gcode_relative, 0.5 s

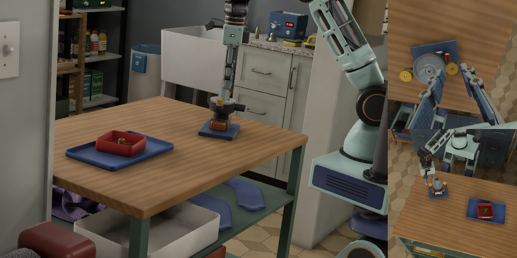R 559 -30 1039, 0 0 -100, 58 -82 0, 36. Base. Camera -704 1561 1469, 63 -72 -28, -73 -67 10

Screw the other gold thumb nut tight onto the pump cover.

G91 G1 X-27.8 Y49.2 Z34.6 A0.0 B-0.3 C19.9 S35.8
